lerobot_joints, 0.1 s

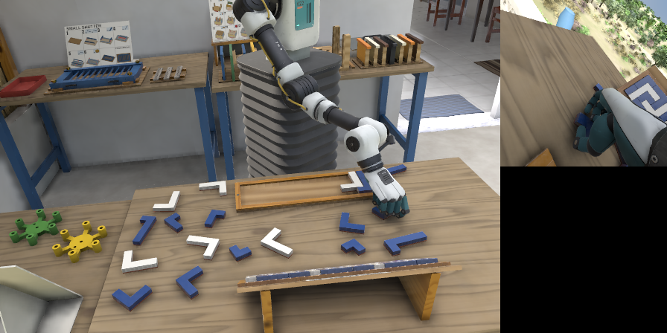R joints 35 -5 52 -7 -50 5, 634 -185 825, 0 0 -100, 100 -2 0, 15, tips 17 26 106, 17 69 107, 6 43 74, -10 40 66, -21 39 60. Torso joints 423. Base. Camera 1164 -944 1536, -73 44 -52, 56 83 -8
{"j1.pos": 35.2, "j2.pos": -4.8, "j3.pos": 51.7, "j4.pos": -7.1, "j5.pos": -49.8, "j6.pos": 5.1, "grip.pos": 16, "thumb_x.pos": 17.0, "thumb_y.pos": 25.7, "thumb_z.pos": 106.4, "index_x.pos": 17.0, "index_y.pos": 68.7, "index_z.pos": 107.5, "middle_x.pos": 6.4, "middle_y.pos": 43.2, "middle_z.pos": 74.1, "ring_x.pos": -9.7, "ring_y.pos": 40.4, "ring_z.pos": 65.7, "little_x.pos": -21.3, "little_y.pos": 39.3, "little_z.pos": 59.8, "t1.pos": 423.3, "forward.pos": 0.0, "left.pos": 0.0, "turn_left.pos": 0.0}

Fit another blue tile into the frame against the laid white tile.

{"j1.pos": 35.1, "j2.pos": -4.9, "j3.pos": 52.0, "j4.pos": -7.1, "j5.pos": -50.0, "j6.pos": 5.1, "grip.pos": 10, "thumb_x.pos": 18.0, "thumb_y.pos": 29.7, "thumb_z.pos": 106.4, "index_x.pos": 18.1, "index_y.pos": 63.7, "index_z.pos": 107.5, "middle_x.pos": 6.4, "middle_y.pos": 43.7, "middle_z.pos": 73.5, "ring_x.pos": -9.8, "ring_y.pos": 40.6, "ring_z.pos": 65.7, "little_x.pos": -21.1, "little_y.pos": 39.3, "little_z.pos": 59.8, "t1.pos": 423.3, "forward.pos": 0.3, "left.pos": 0.1, "turn_left.pos": 0.0}
